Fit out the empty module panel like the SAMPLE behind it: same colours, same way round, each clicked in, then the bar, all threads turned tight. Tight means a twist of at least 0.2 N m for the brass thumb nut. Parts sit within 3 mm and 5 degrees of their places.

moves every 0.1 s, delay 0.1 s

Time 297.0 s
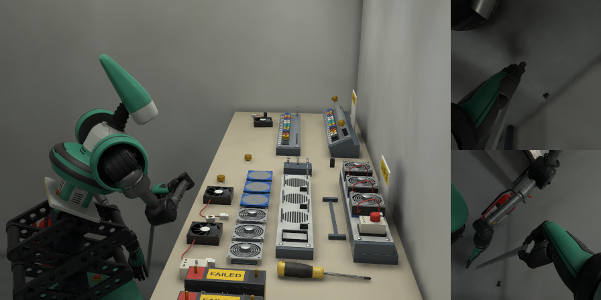C518 R419756828476592530411467530004t518534623i515561625m507545563r490543556l478542551e438721729 L398833849533538586513408536029t555396574i527357597m504347602r483355597l460377585e347721834

R500496500501500499500 L502498501500500499500
R499498500
hold
Rt500524490
B501501500
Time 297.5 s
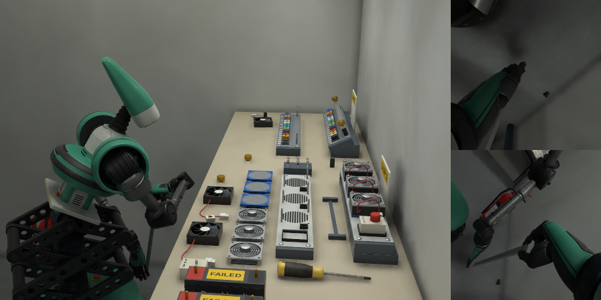C518 R419755829477592530410468530004t517534623i515561625m507545563r490543556l478542551e438721729 L399832849534538586512407536029t555396574i527357597m504347602r483355597l460377585e346721833

B504503501
B510507504
B517511506
L500501500500500500500 B523516508
L500501500 B528519509
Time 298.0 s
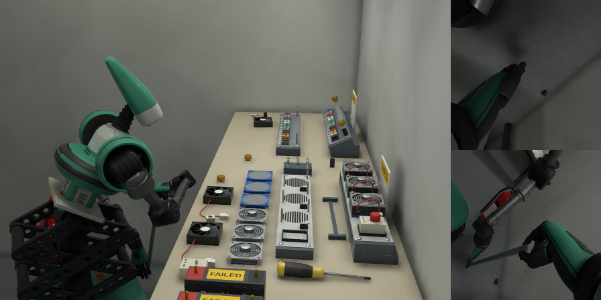C518 R422755836476592530410468528004t516534623i515561625m507545563r490543556l478542551e442721736 L401832856532538587512407536029t555396574i527357597m504347602r483355597l460377585e349721840

B532523511
B536525512
B538527513
B539527514
B539527514
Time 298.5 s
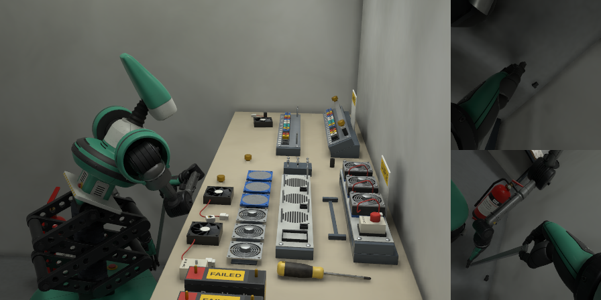C518 R430756858475592529409468524004t516534623i515561625m507545563r490543556l478542551e455721759 L408832877529538588510407536029t555396574i527357597m504347602r483355597l460377585e357721858

B538526513
B536525512
B532523511
B528520510
B523516508
